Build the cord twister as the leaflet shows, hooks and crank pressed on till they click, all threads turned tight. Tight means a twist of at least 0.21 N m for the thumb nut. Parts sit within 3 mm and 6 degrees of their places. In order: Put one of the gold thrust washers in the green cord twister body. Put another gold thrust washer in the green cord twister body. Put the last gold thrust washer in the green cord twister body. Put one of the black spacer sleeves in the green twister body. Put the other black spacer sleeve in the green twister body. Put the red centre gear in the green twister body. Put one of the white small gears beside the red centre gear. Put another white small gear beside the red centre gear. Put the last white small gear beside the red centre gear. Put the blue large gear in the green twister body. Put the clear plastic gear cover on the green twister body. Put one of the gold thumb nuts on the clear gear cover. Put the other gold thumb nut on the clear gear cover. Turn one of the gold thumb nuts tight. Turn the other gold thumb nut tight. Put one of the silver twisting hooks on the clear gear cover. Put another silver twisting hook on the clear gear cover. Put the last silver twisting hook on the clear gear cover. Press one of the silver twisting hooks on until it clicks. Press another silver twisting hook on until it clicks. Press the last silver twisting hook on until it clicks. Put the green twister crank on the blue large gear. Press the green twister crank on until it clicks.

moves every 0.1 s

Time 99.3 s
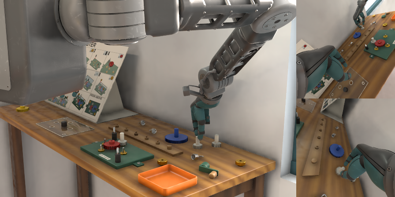C514 R538607571500600499484501599010t515529624i515565626m506543575r490540566e560506477 L434582604500600500404500472012t515472624i515434626m507457574r490460566e331510566

R499508500t500504500i500495500
Ri501495500
Rt500503500i501494500
Rt500504500i501494500
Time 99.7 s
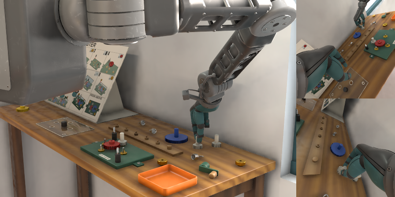C514 R537610571500600499484501599003t515533624i516558626m506543575r490540566e559507477 L434582604500600500404500472012t515472624i515434626m507457574r490460566e331510566

Rt500501500i500497499
Rt501507498i501493497m500500498r500500499
Rt501512496i502488495m500500497r500500497
Rt501515495i502487495m500500497
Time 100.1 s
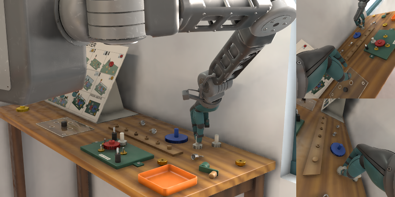C514 R537610571500600499484501599001t515534624i516556625m506543573r490541565e559507477 L434582604500600500404500472012t515472624i515434626m507457574r490460566e331510566

R500498500i502486495m500500497r500500497
R496489500m500500497r500500497
R489480500500499500500m500500497
R473478500500497500500t502514496m500500497r500500497
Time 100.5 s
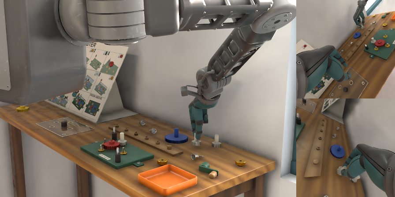C514 R535606571499600499484501599000t514535624i516556625m506544569r490541561e560505476 L434582604500600500404500472012t515472624i515434626m507457574r490460566e331510566

R458482499500494500500
R447484499500493500500m500500497r500501497
R445485500500493500500
R445485500500493500500m500500497r500501498
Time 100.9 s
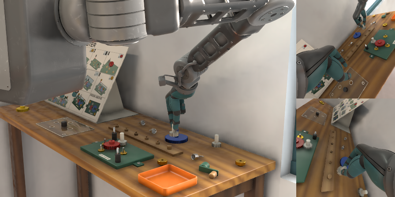C514 R516599571500600500475500597000t515535624i516556626m507544566r490541558e558502479 L434582604500600500404500472012t515472624i515434626m507457574r490460566e331510566

R445485499500493500500
R445484499500493500500
R445486499500492500500m500501498r500501499e484494521
R445488500500492500500e482493522
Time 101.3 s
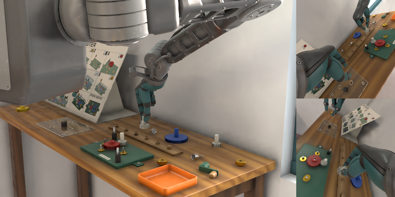C514 R494592570500600499465501594000t515535624i516556626m507544564r490542556e553500486 L434582604500600500404500472012t515472624i515434626m507457574r490460566e331510566

R446493500500492501500
R448505499500492501500
R453517499500492500500
R464523500500494500500e484525518
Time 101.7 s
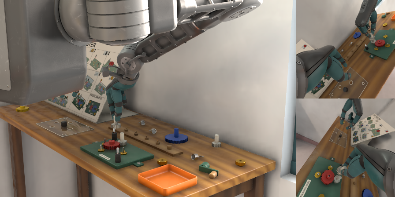C514 R473594570500600499455500589001t515535624i516556626m507545563r490543556e545503496 L434582604500600500404500472012t515472624i515434626m507457574r490460566e331510566

R477521500500496500500e490530509
R490514499e496521503
R497505500500499500500e500508500
Le500504500
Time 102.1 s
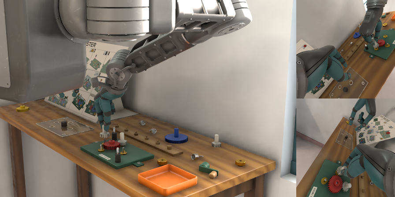C514 R467600570500600499452501587001t515535624i516556626m507545563r490543556e542510498 L434582604500600500404500472012t515472624i515434626m507457574r490460566e331510566

R500499500
hold
R500503500 L500502500
R501506500501500501500t503514495
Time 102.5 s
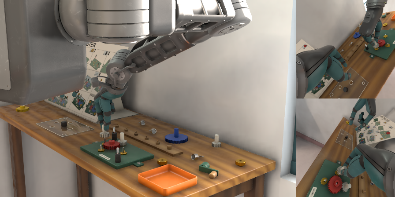C514 R466600570500600499451501587001t515535624i516556626m507545563r490543556e542510498 L434582604500600500404500472012t515472624i515434626m507457574r490460566e331510566

R501512500
R501515500501500501500
R500514500
R500509500
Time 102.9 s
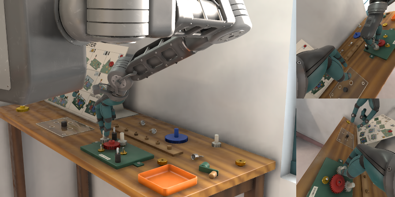C514 R467604570499600500451499587001t515535624i516556626m507545563r490543556e542515498 L434582604500600500404500472012t515472624i515434626m507457574r490460566e331510566

hold
hold
Rt502510497i502490497
Rt501504499i501497499
Rt500499500i500501500
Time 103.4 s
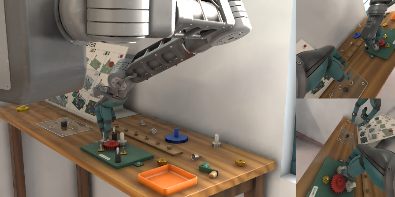C514 R467605570499600501451499587001t515535624i516557626m507545563r490543556e542515498 L434582604500600500404500472012t515472624i515434626m507457574r490460566e331510566

Rt500497500i499503500
Rt500495500i499505500
Rt500492500i499509499m500499505r500498504
Rt500496500i499507500m500499504r500497506
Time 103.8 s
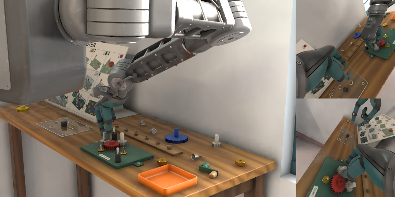C514 R467606570499600500451499587009t515529624i515562626m507545564r490542557e542515498 L434582604500600500404500472012t515472624i515434626m507457574r490460566e331510566

Rm500499507r500498508
R500498500i500501500
R502488500i500499500m500501504r500500504
R503478501m499501503
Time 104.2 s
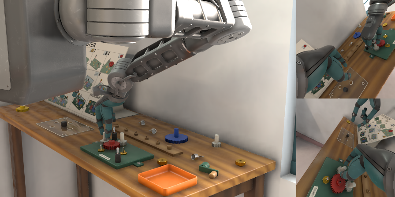C514 R467604570498600500451499587013t515528624i515566626m507544570r490540565e542514498 L434582604500600500404500472012t515472624i515434626m507457574r490460566e331510566

R502482501e507497494
R500493500m500500502e507515492
Re507528489
Rm500500502e505527490
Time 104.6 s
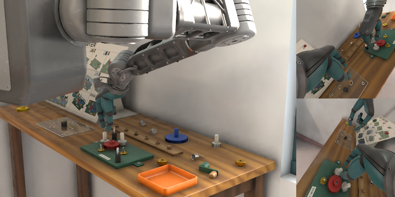C514 R467599570498600500451499587012t515528624i515566626m506544573r490540566e545517495 L434582603500600500404500472012t515472624i515434626m507457574r490460566e331510566

R507499501t500499500i500502500e506517490
R524497501500501498500
R541494501501503497500
R553495502501504496500
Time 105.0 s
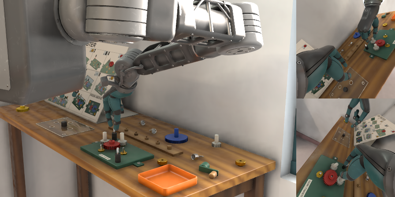C514 R476598571501600501453500588014t515527624i515567626m506544574r490540566e549520490 L434582604500600500404500472012t515472624i515434626m507457574r490460566e331510566

R556496502501503496500
R556497503501503496500m500499500
R556498502502503496500
R556499502502504496500
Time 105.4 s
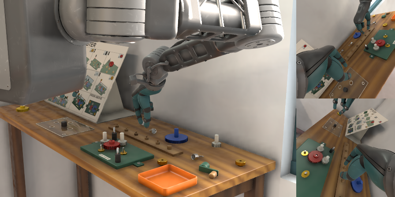C514 R499597572506600503457500590014t515527624i515567626m506544575r490540566e557515481 L434582604500600500404500472012t515472624i515434626m507457574r490460566e331510566

R555502502501504496500
R555504502501503496500
R555507502501503496500
R555509502502503496500
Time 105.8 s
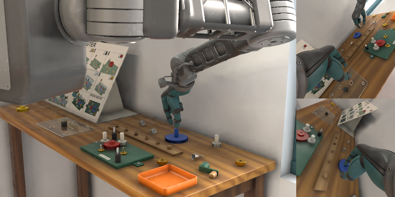C514 R522598573512599504461501592014t515527624i515567626m506543575r490540566e561514473 L434582604500600500404500472012t515472624i515434626m507457574r490460566e331510566

R553510502501503496500
R547509502501503497500e502489497
R540508502501503498500e496469512
R531507502501502498500e486452527 Le501498501
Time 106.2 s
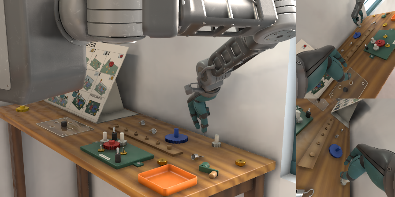C514 R539602573516599505465501594014t515527624i515567626m506543575r490540566e562509473 L434582603500600500404500472012t515472624i515434626m507457574r490460566e331509566

R529504502501502497500e479450531
R525501501501502497500e485471520
R517501499501502498500
hold
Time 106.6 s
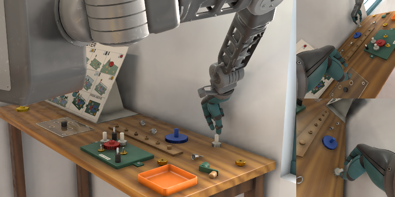C514 R551603574519598507468500595014t515527624i515567626m506543575r490540566e556496481 L434582604500600500404500472012t515472624i515434626m507457574r490460566e331510566

hold
R499500501
hold
R501501500e496496505
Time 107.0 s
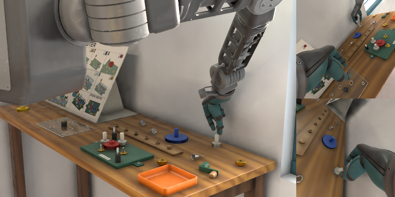C514 R551604574520598507468500595014t515527624i515567626m506543575r490540566e556496481 L434582604500600500404500472012t515472624i515434626m507457574r490460566e331510566

R501501500e494493507
Re495494506
hold
hold
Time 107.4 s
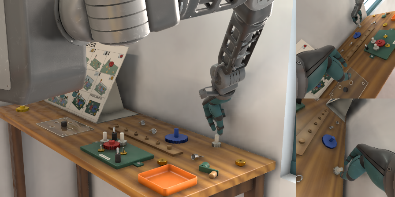C514 R551604574520598507468500595014t515527624i515567626m506543575r490540566e554494483 L434582604500600500404500472012t515472624i515434626m507457574r490460566e331510566

hold
R497490497t500503500i500495500e503495495
R493481494t500504500i500494500e507489486
R487474489t499504500i500494500e513491477
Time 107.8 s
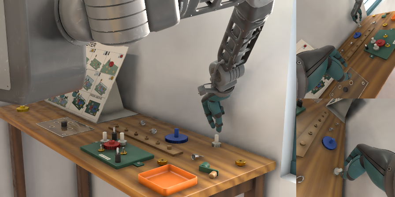C514 R550601573520598507468500595011t515528624i515565626m506543574r490540566e556492481 L434582604500600500404500472012t515472624i515434626m507457574r490460566e331510566

R480475484t500504500i501493500e515495473
R473476479t500504500i501494500e518501466
R469477475t500504500i501493500e516502467
R468478474t500504500i501493499
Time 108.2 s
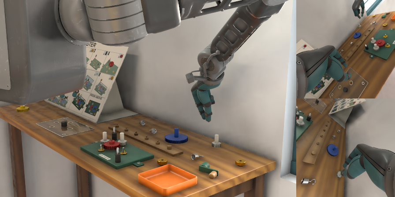C514 R540590565520598507468500595001t515534624i516556626m506543574r490540566e562491468 L434582604500600500404500472012t515472624i515434626m507457574r490460566e331510566

R469479476t500504500
R474483480t500504500
R481488485t500504500
R490494492t500504500i500499500
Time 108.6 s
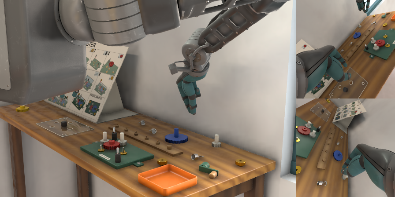C514 R530583556520598507468500595000t515538624i517552625m506543574r490540566e565490460 L434582603500600500404500472012t515472624i515434626m507457574r490460566e331510566

R496498497t500505500
Rt500503499i500498499
R500500500t500508497i501491497m500500498r500501499
Rt501505498i501494498m500500497r500500497
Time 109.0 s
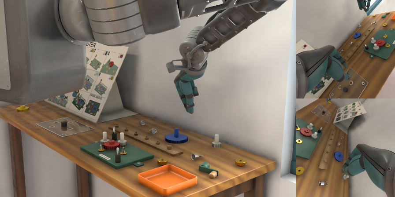C514 R529582555520598507468500595000t515540624i517551625m506543573r490540565e565489460 L434582604500600500404500472012t515472624i515434626m507457574r490460566e331510566

R499500500500501501500i501495499m500500497r500500497
R494501500499502504500t501505499m500500497r500500497
R488502499499504508500m500500497r500501498
R481502499499506513500t500504498r500501498
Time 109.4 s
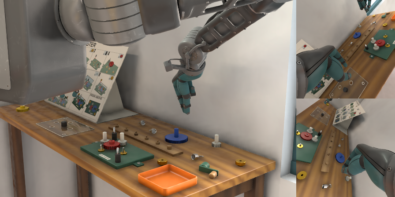C514 R525583555513599505472499596000t515540625i517551626m506543569r490541561e565490460 L434582604500600500404500472012t515472624i515434626m507457574r490460566e331510566

R475502498498508519500t500505498
R470500499498510524500
R465497500497512528500
R461494500495515533500
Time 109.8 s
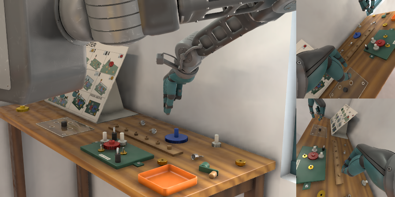C514 R511582555478598502488496599000t515540624i517551625m506543569r490541561e566495460 L434582604500600500404500472012t515472624i515434626m507457574r490460566e331510566

R459489501494517537500
R460483503493520541500i501497499
R462477506492522544500
R467471509490524548500t501505499
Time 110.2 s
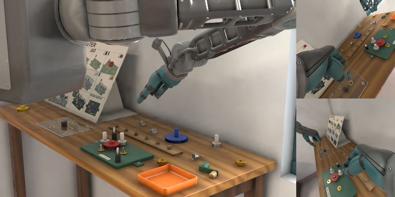C514 R493573557428570506517508598000t515539624i518550625m506543569r490541561e567503458 L434582604500600500404500472012t515472624i515434626m507457574r490460566e331510566

R474466512488525551500t500504499i500499500
R485463515486527554500m500500501r500500501
R496462518485528556500m500500502r500500502
R510464519484529558500t500505498i500497498m500500501r500500501
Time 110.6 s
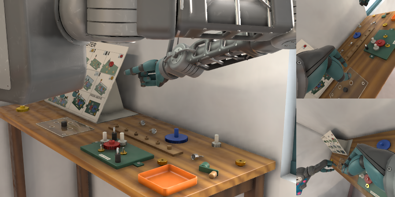C514 R488555564406506533531547582000t514540624i517552626m506543570r490541562e568512455 L434582604500600500404500472012t515472624i515434626m507457574r490460566e331510566

R523468520483530560500m500501499
R533475520482530561500r500500499
R535481520481527561500t501504499i501496499
R533488519481524561500m500500499r500500499
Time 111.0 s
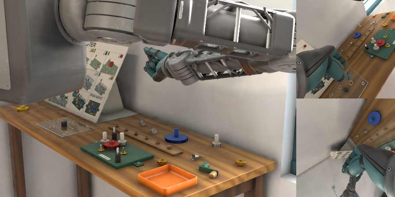C514 R502544574447453571501583556000t514541624i517552625m506544569r490541561e567523450 L434582604500600500404500472012t515472624i515434626m507457574r490460566e331510566

R531494517482522561500i501496499e494527497
R530502513482521561500e492529497
R530512509482520561500e492528496
R529519505482520560500e491526496
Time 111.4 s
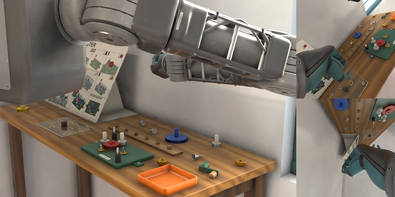C514 R517546580515457589445571543000t515541624i518552625m506544568r490541561e565533448 L434582604500600500404500472012t515472624i515434626m507457574r490460566e331510566

R526526501482520559500e491525495
R521530496482520558500e490524493
R516534492482520556500e490523493
R513533489482521553500e489523493
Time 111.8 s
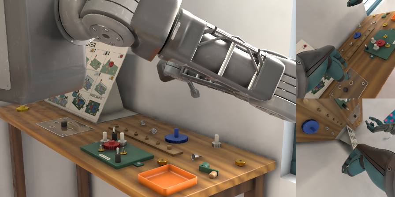C514 R527561577555511583418525551000t515541624i518552625m506544568r490541561e561543446 L434582604500600500404500472012t515472624i515434626m507457574r490460566e331509566

R512529487483523549500i500497499e489521496
R511523486483525543500e489519499
R509519484482524537500e489517501
R505517482482521533500e489515502
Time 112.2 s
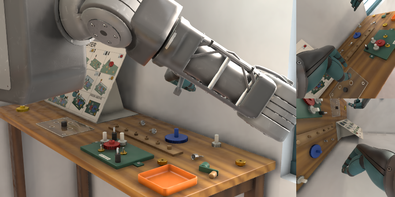C514 R532572570556563554434495575000t515541624i517552626m506544568r490541561e556551445 L434582604500600500404500472012t515472624i515434626m507457574r490460566e331510566

R501515480483519529500t500503498e490514502
R498513479484517525500e491513502
R495510480485514522500e492511501
R494508481486512520500e492510501
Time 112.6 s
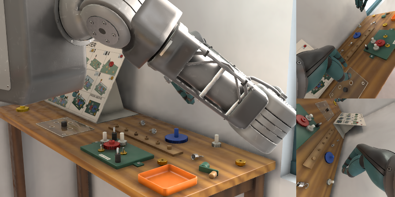C514 R530578561538589526455494589000t514540623i517552625m506544568r490541561e553556445 L434582604500600500404500472012t515472624i515434626m507457574r490460566e331510566

R494506483488510517500e493508501
R494505485490508514500e494507500
R494503487492506511500e495505500
R495502490494504508500e497504500
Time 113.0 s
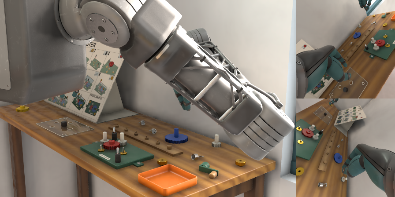C514 R527580554522597510466498594000t514540623i517552625m506544568r490541561e550559445 L434582604500600500404500472012t515472624i515434626m507457574r490460566e331510566

R498501494496503505500e498502501
R499501497
hold
hold
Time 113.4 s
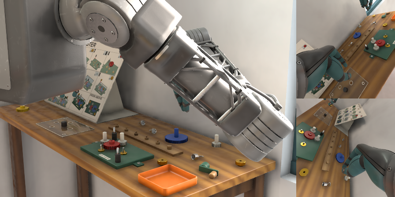C514 R526581553520598507467500595000t514540623i517552625m506544568r490541561e550560445 L434582604500600500404500472012t515472624i515434626m507457574r490460566e331510566

hold
R508506507
R516513514t501498500i500503500m500500502r500500501
R523520520t500489501i498512501m500499504r500499504
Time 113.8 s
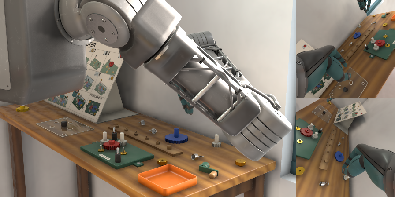C514 R530584556519598507467500595000t515539623i517553625m506544569r490541561e549560446 L434582604500600500404500472012t515472624i515434626m507457574r490460566e331510566

R528524524t500485501i498517501m500500505r500499505
R531527527500500500500i498514500m500500504
R532527528
R531527527
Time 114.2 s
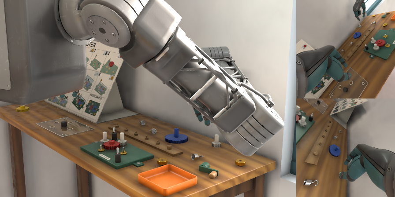C514 R542595567519598507467500594016t514525624i515569626m506544574r490540566e548560452 L434582604500600501404500472012t515472624i515434626m507457574r490460566e331510566

R530525525
R524520520
R518515515t501501500
R509508508
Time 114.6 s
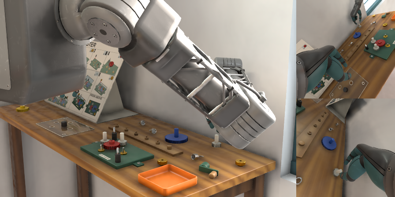C514 R552603574519598507467500594016t515525624i515569626m506544574r490540566e546560460 L434582604500600501404500472012t515472624i515434626m507457574r490460566e331510566

Rt500501500
R500500500
hold
R500501500
R501507498
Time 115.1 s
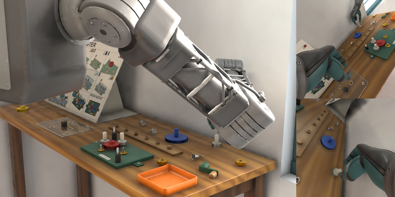C514 R552603575519598507467500594016t515526624i515569626m506544574r490540566e546560460 L434582604500600500404500472012t515472624i515434626m507457574r490460566e331510566

R501513496t500504500i500496500
R501515496
R500513498t500504500i500496500
Rt500504500i500496500
